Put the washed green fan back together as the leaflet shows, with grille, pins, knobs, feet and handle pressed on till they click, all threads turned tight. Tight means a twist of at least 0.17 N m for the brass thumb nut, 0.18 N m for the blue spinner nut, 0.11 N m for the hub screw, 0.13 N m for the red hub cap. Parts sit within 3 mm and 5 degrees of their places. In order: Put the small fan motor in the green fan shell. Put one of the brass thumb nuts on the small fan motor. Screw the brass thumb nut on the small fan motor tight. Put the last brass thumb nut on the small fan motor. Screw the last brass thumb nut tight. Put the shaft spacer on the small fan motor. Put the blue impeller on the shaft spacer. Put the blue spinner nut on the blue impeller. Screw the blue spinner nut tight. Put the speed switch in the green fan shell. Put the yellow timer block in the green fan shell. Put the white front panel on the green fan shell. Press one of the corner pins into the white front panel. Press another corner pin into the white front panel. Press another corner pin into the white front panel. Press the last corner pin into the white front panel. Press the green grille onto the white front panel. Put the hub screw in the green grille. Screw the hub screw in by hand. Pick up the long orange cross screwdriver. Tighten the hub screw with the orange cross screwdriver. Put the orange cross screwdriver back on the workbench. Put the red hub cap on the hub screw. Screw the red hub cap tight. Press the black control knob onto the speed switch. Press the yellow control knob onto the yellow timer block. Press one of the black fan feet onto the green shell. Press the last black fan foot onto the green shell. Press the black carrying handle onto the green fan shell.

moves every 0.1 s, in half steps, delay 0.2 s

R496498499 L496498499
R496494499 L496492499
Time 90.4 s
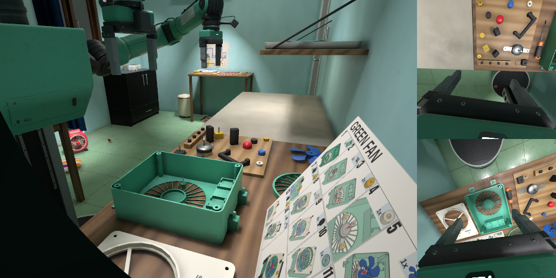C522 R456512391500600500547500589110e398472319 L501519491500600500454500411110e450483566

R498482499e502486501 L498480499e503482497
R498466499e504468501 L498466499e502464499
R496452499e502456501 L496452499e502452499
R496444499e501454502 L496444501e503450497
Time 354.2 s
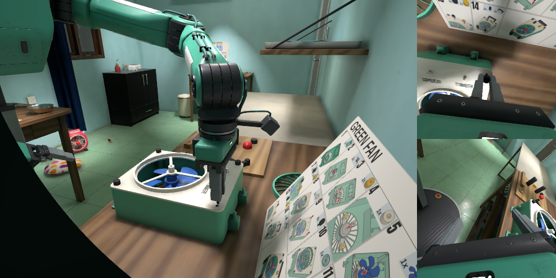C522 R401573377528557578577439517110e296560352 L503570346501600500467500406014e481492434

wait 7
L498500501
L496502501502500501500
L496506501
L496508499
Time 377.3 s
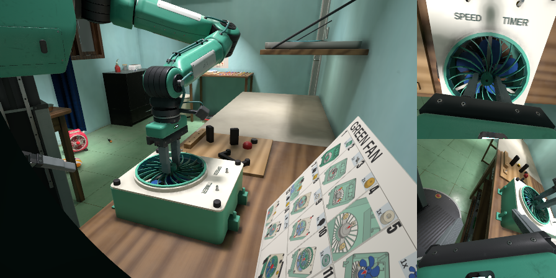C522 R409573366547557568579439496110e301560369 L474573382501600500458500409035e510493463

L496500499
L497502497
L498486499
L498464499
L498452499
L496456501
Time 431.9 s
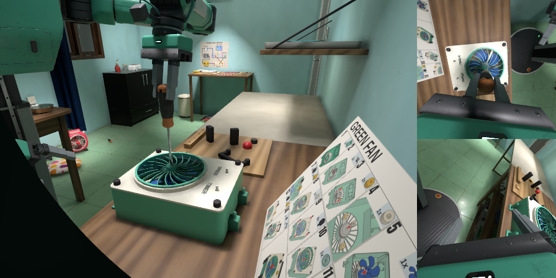C522 R401573380535557574579439509110e294560365 L473527379488598485421500562031e492476479

L496504499500534500500
L494506500500536500500
L494506500498536499500
L496506501498534499500
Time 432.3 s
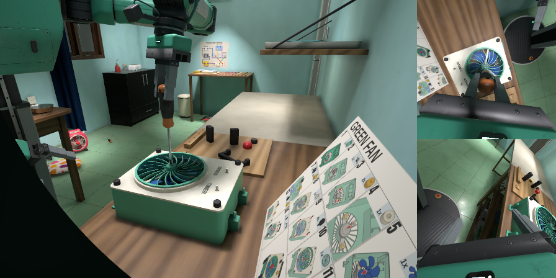C522 R401573380535557574579439509110e294560366 L473527380485598489439500579031e492476478

L496504501500534500500
L496504501500534500500
L496506501500534500500
L496506501498534499500
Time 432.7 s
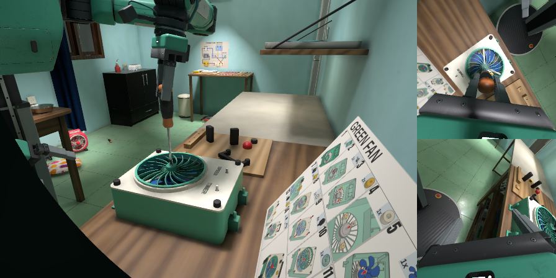C522 R401573380535557574579439509110e294560366 L473527380482598493464500593031e493476476

L496506501498534499500
L498504501500534500500
L498504501499534502500
L498506501498534499500
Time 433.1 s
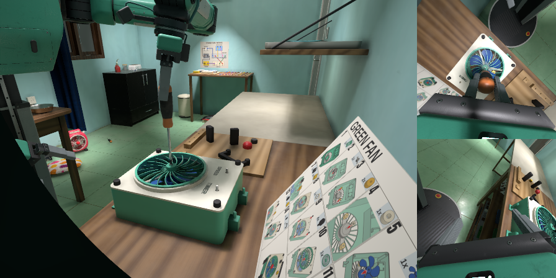C522 R401573380535557574579439509110e294560366 L472527380481598497485500599031e493477474

L496506501498536499500
L496506501498536499500
L496504501500532500500
L498504499499522502500
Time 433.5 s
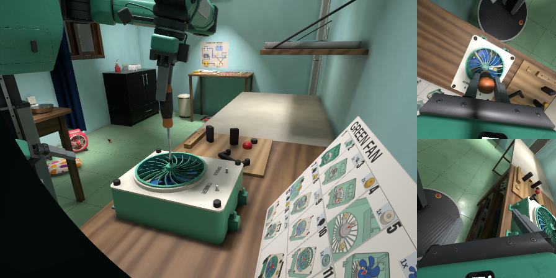C522 R401573380535557574579439509110e294560366 L472527381481598502510500599031e493477471

L498504499498514501500
L496506501498512499500
L496506501498512499500
L496504499498512501500
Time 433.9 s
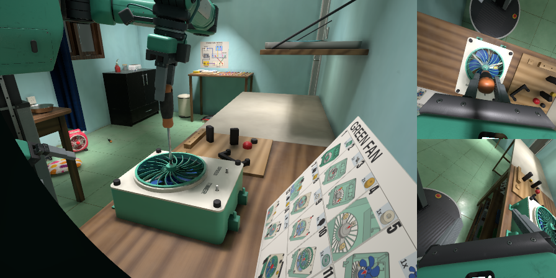C522 R401573380535557574579439509110e294560366 L472527381482598505523500597031e493477470

L498504499499514502500
L496506499500524500500
L496506501498530499500
L498504501498534499500
